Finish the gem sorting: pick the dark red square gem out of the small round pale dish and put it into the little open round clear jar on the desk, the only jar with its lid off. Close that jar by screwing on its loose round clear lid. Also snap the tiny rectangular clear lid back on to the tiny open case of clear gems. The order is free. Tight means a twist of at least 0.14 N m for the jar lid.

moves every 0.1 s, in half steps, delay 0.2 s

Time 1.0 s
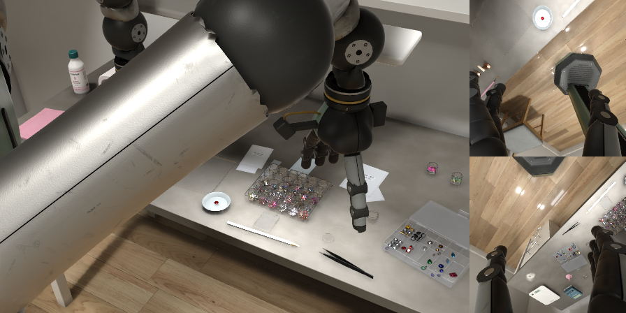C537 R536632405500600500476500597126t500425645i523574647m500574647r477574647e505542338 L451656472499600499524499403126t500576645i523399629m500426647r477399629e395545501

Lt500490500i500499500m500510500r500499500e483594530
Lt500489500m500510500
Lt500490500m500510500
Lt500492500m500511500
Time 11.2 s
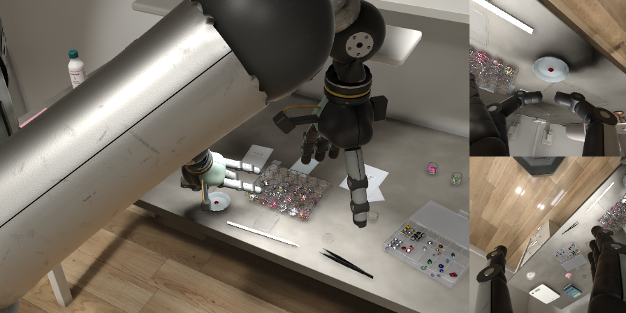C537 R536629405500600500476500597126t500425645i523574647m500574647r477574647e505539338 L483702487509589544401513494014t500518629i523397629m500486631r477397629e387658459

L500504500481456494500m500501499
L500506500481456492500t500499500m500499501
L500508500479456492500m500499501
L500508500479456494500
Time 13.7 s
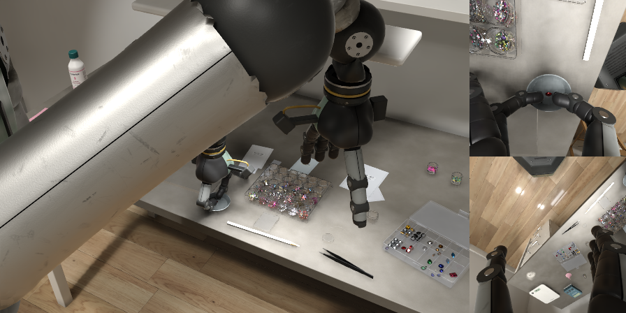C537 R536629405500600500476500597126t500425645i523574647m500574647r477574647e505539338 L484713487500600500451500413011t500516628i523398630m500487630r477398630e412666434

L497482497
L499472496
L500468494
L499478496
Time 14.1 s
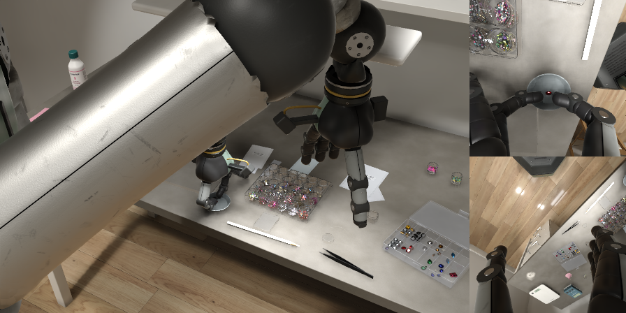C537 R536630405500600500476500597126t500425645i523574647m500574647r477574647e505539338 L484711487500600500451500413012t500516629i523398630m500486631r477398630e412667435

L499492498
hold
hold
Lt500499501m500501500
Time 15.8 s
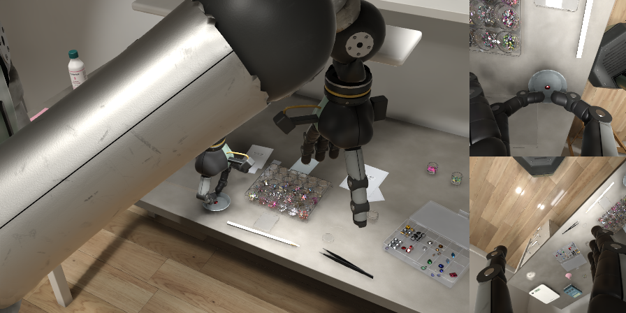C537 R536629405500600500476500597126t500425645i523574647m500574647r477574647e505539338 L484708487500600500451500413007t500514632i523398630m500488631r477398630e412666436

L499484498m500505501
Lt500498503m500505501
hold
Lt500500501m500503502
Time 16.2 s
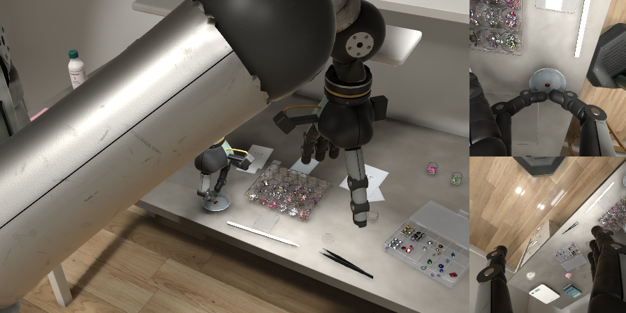C537 R536629405500600500476500597126t500425645i523574647m500574647r477574647e505539338 L484705487500600500451500413000t500510637i523398630m500493633r477398630e412666436

Lm500501502
Lt500507504m500494506
Lt500524511m500473515
Lt500547511m500453514
Lt500553505m500442507
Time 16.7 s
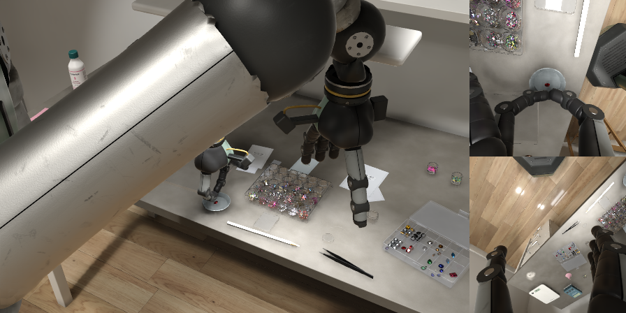C537 R536629405500600500476500597126t500425645i523574647m500574647r477574647e505539338 L484705487500600500451500413011t500517642i523398630m500488641r477398630e412666436

Lt500541499m500461500
Lt500526495m500477496
Lm500487496
Lt500508497
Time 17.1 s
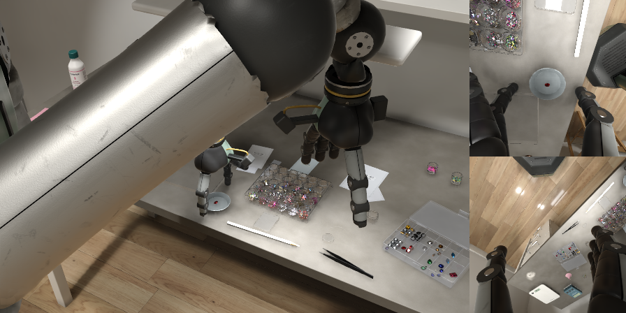C537 R536629405500600500476500597126t500425645i523574647m500574647r477574647e505539338 L484705487500600500451500413115t500567648i523398630m500435649r477398630e412666436

Lt500504499m500495499
Lt500502499m500502500
Lt500497499m500507500
Lt500493499m500510500
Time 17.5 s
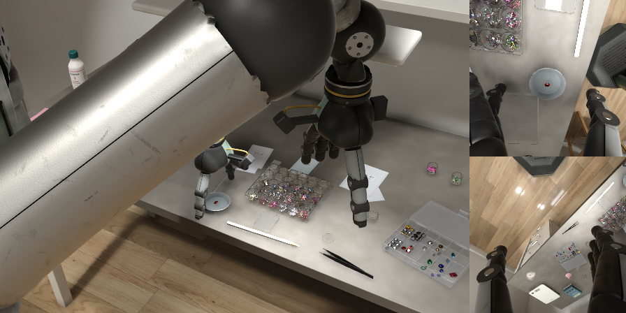C537 R536629405500600500476500597126t500425645i523574647m500574647r477574647e505539338 L484705487500600500451500413126t500573646i523398630m500426646r477398630e412666436

Lt500491499m500510500
Lt500490500m500510500
Lt500491500m500511500
Lt500493500m500511500
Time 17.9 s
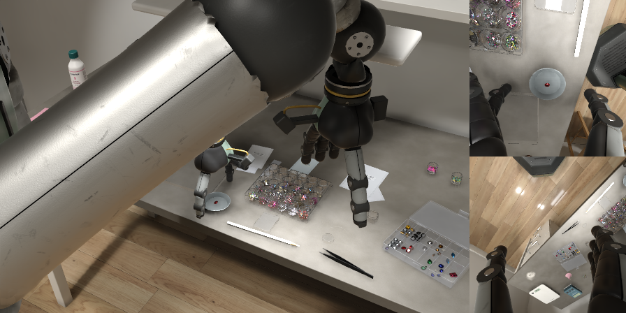C537 R536629405500600500476500597126t500425645i523574647m500574647r477574647e505539338 L484705487500600500451500413107t500564645i523398630m500439647r477398630e412666436

Lt500494500m500511500
Lt500494500m500511500
Lt500493499m500512500
Lt500492499m500512500
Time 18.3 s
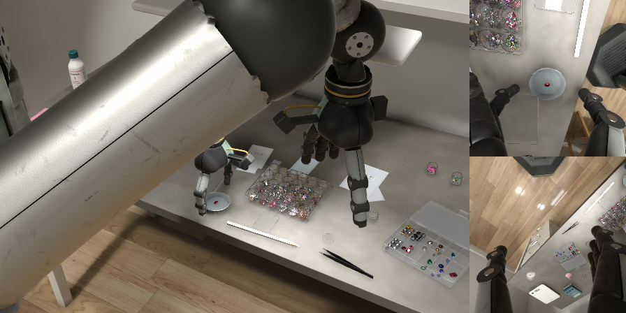C537 R536629405500600500476500597126t500425645i523574647m500574647r477574647e505539338 L484705487500600500451500413087t500557646i523398630m500452647r477398630e412666436

Lt500491500m500512500
Lt500491500m500512500
Lt500491500m500512500
Lt500491500m500512500
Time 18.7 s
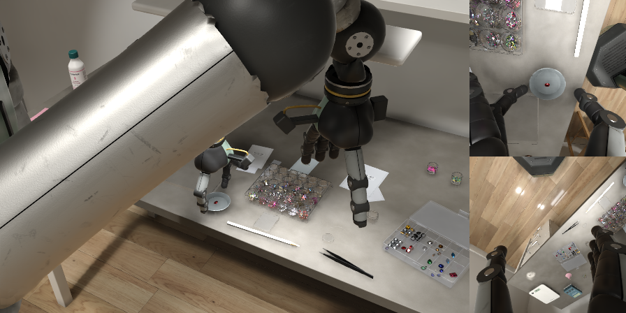C537 R536629405500600500476500597126t500425645i523574647m500574647r477574647e505539338 L484705487500600500451500413064t500548645i523398630m500466647r477398630e412666436

Lt500491500m500512500
Lt500490500m500512500
Lt500489500m500506500
Lt500488500m500505500
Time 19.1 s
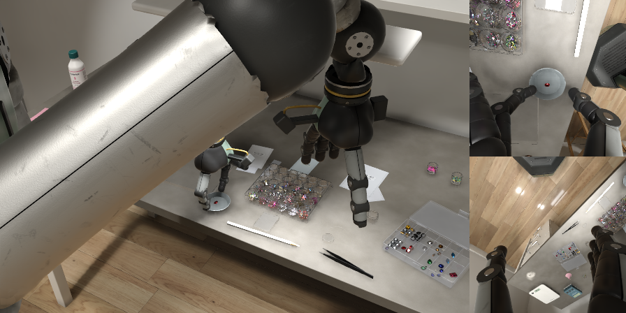C537 R536629405500600500476500597126t500425645i523574647m500574647r477574647e505539338 L484705487500600500451500413044t500540645i523398630m500478647r477398630e412666436

Lt500488500
Lt500487500
Lt500488500
Lt500495498i500501500m500508497r500501500
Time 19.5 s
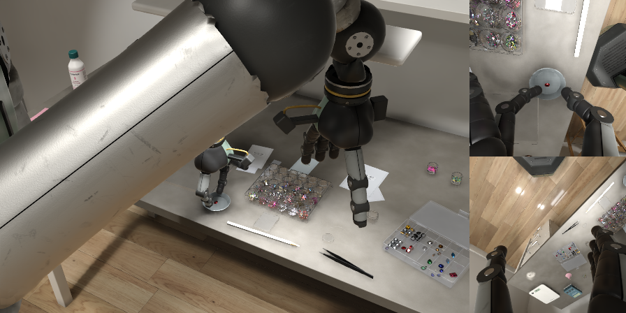C537 R536629405500600500476500597126t500425645i523574647m500574647r477574647e505539338 L484705487500600500451500413023t500526645i523398630m500485647r477398630e412666436

Lt500498500i500499499m500500499r500499499
Lt500497500i500499499m500499500r500499499
Lt500495499i500498498m500504499r500498498
Lt500490497i500501501m500513495r500501501
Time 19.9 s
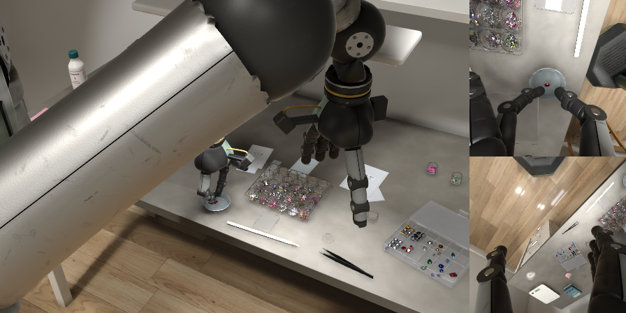C537 R536629405500600500476500597126t500425645i523574647m500574647r477574647e505539338 L484705487500600500451500413014t500520645i523400632m500488645r477400632e412666436

Lt500498500i500498498m500498501r500498498
Lt500501501i500496496m500494502r500496496
Li500496496r500496496
L499502498
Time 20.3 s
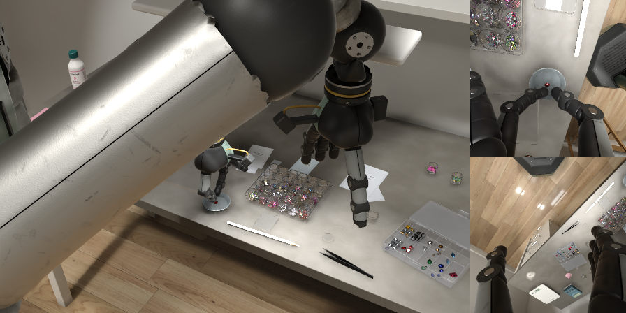C537 R536629405500600500476500597126t500425645i523574647m500574647r477574647e505539338 L484705487500600500451500413008t500515644i523400632m500489645r477400632e412666436

L498506499i500497498r500497498
L498508499
L499508498i500496497r500496497
Li500498498r500498498
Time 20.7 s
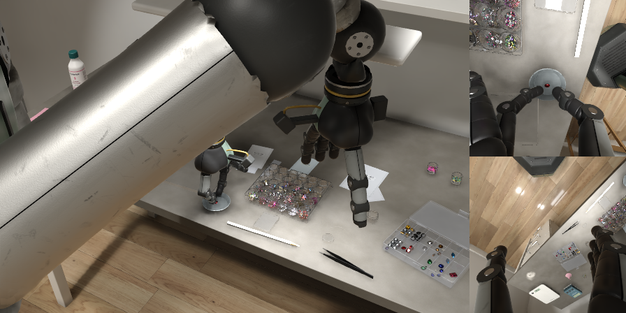C537 R536629405500600500476500597126t500425645i523574647m500574647r477574647e505539338 L484707487500600500451500413013t500516645i523399631m500485646r477399631e412666436

L499500498
hold
Li500498498r500498498
hold
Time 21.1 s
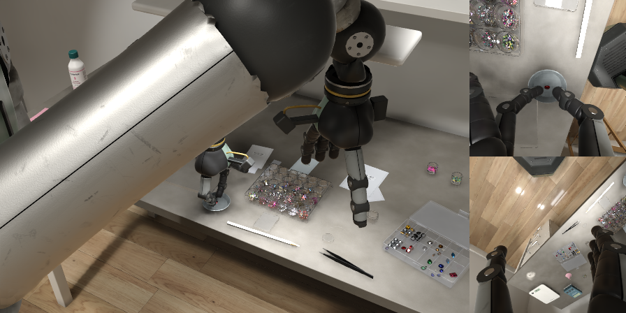C537 R536629405500600500476500597126t500425645i523574647m500574647r477574647e505539338 L484708487500600500451500413013t500516645i523399631m500485647r477400631e412666436

L501504498
L501510498
L501510498
L498506499
L498502499
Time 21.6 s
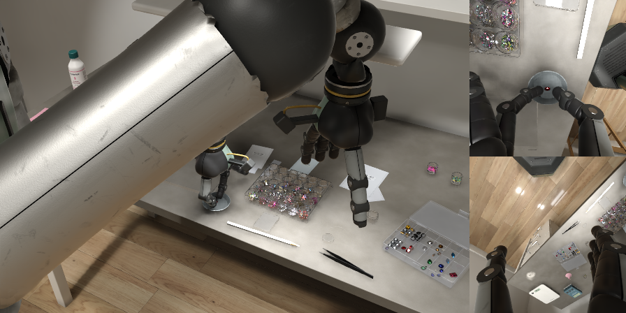C537 R536629405500600500476500597126t500425645i523574647m500574647r477574647e505539338 L484710487500600500451500413013t500516645i523399631m500485647r477399631e412666435

hold
hold
L499498498t500497500i500498498m500503500r500498498
Lt500495500m500505500
hold
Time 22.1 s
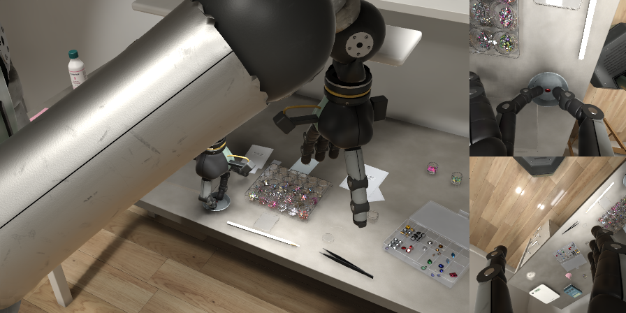C537 R536629405500600500476500597126t500425645i523574647m500574647r477574647e505539338 L484710487500600499451499413013t500516645i523399631m500486647r477399631e412666435

Lt500495500m500505500
Lt500495500m500505500
Lt500495500m500505500
Lt500499499m500502499
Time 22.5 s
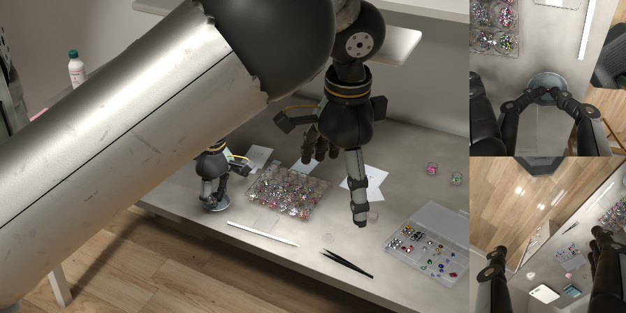C537 R536629405500600500476500597126t500425645i523574647m500574647r477574647e505539338 L484710487500600500451500413002t500511645i523400631m500491647r477400632e412666435

Li500499499r500499499
Lt500500499
Lm500502499r500500499
L499496498i500499499
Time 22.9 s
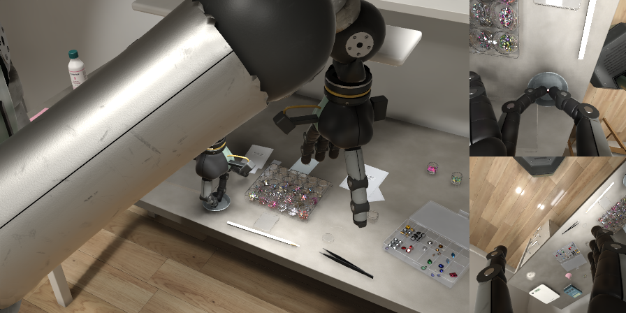C537 R536629405500600500476500597126t500425645i523574647m500574647r477574647e505539338 L484710487500600500451500413002t500511645i523401632m500492647r477401632e412666435

L499494498i500499499
L499490498
L498486499r500496497
L498484499t500499500
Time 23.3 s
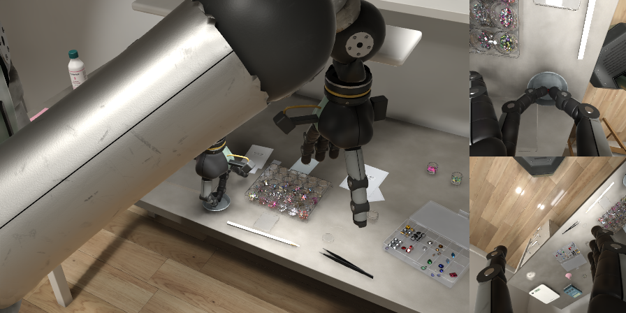C537 R536629405500600500476500597126t500425645i523574647m500574647r477574647e505539338 L484709487500600500451500413000t500511644i523402633m500493646r477404635e412666435

L499484498t500498501i500495496m500502501r500493494
L501486498t500496501m500503501
L499490498t500496500r500497497
L499494498t500498499i500498498m500503499r500500499
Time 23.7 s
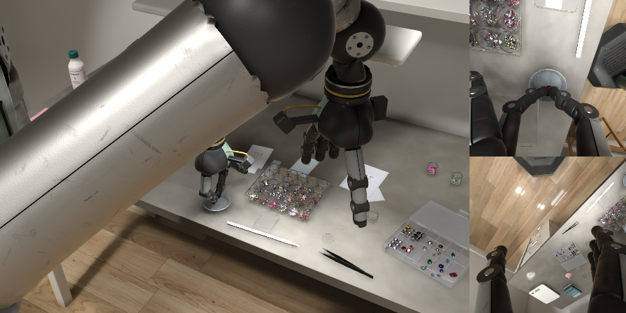C537 R536629405500600500476500597126t500425645i523574647m500574647r477574647e505539338 L484706487500600500451500413000t500510645i523400632m500494647r477399630e412666436

Lt500497499i500500499m500504498r500501501
hold
Li500499499m500504498r500499499
Lt500497499
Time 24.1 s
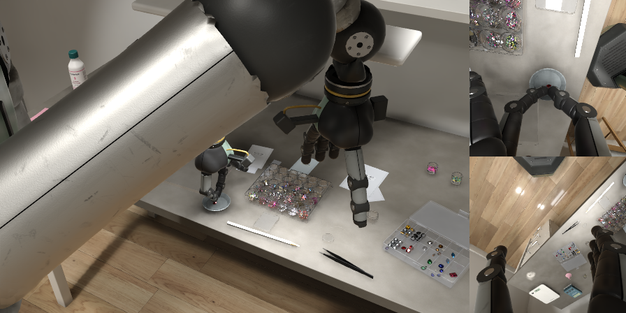C537 R536629405500600500476500597126t500425645i523574647m500574647r477574647e505539338 L484706487500600500451500413000t500509645i523402633m500494647r477400632e412666436

L503496505498500499500t500498499i500498498m500503499
L508496515495500503500t500502499i500497498m500498499r500498499
L514498525494500505500t500506499i500496497m500493499r500498498
L514502531493498504500t500507500m500492500r500498498
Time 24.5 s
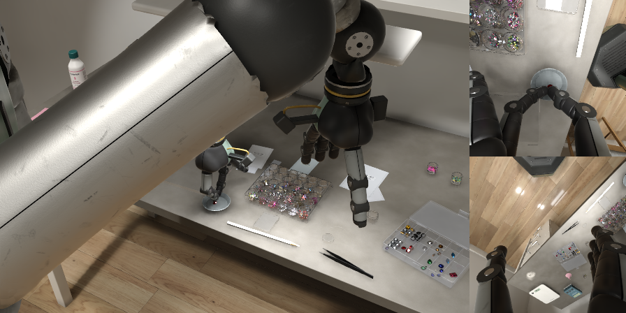C537 R536629405500600500476500597126t500425645i523574647m500574647r477574647e505539338 L485706489498600497451497413000t500509645i523403634m500493647r477399631e415666437

L512504524493498502500t500506500i500496496m500493500r500498498
L507504512495500503500r500497497
L501508504497500503500i500496497r500496496
L498512499498500501500
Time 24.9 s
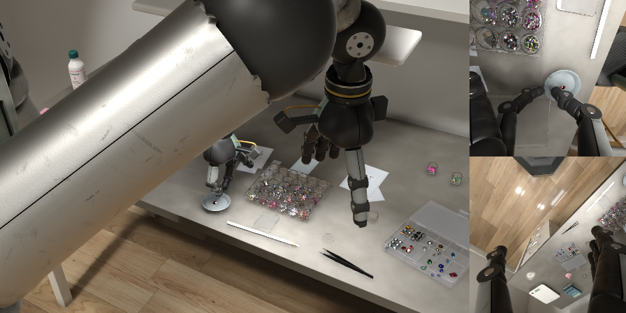C537 R536629405500600500476500597126t500425645i523574647m500574647r477574647e505539338 L488707494496600492452491413012t500515645i523401632m500486646r477400631e421664441

L499514498498500501500
L499510498i500499499
L498504499
L499502498
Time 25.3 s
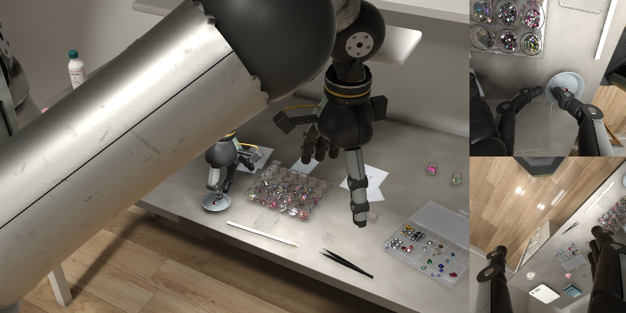C537 R536629405500600500476500597126t500425645i523574647m500574647r477574647e505539338 L487710494495599491452489413013t500516645i523397629m500485646r477400632e423664441

hold
L499498498
hold
Lt500497500m500503500r500497498
Lt500495500m500505500
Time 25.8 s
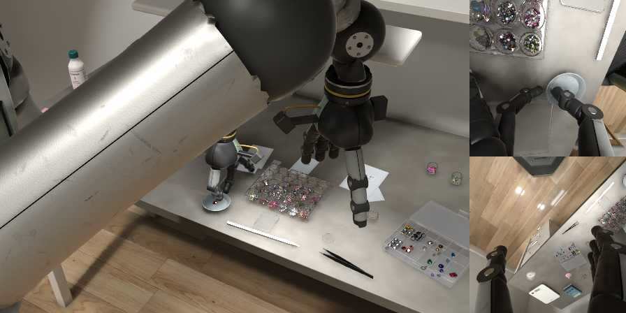C537 R536629405500600500476500597126t500425645i523574647m500574647r477574647e505539338 L487710494495599491452489413013t500516645i523397629m500485646r477400632e422664441

hold
Lt500495500m500505500
Lt500495500m500505500
Lt500495500m500505500
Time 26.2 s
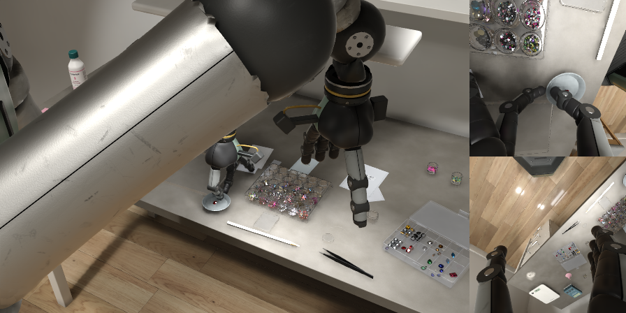C537 R536629405500600500476500597126t500425645i523574647m500574647r477574647e505539338 L487710494495599491452489413004t500512645i523397629m500490647r477398629e422664441

Lt500499500m500501500
Lt500497498i500502502m500506497r500502502
Lt500495497i500506505m500509495r500506505
Lm500508496
Lt500494498i500506505m500509497r500506505
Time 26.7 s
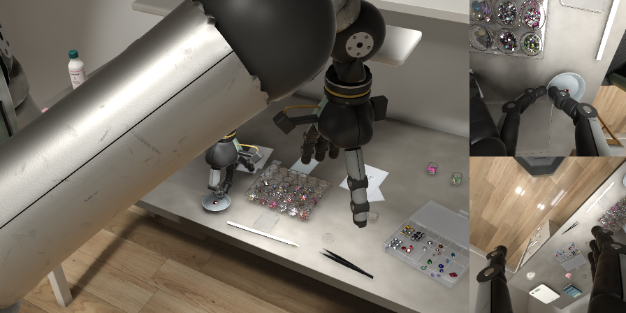C537 R536629405500600500476500597126t500425645i523574647m500574647r477574647e505539338 L487710494495599491452489413000t500510645i523398630m500492647r477398630e423664441

L499496498501500498500i500506505r500506505
L499492498503500497500i500506505r500506505
L500488500505500497500
L501484502507500496500
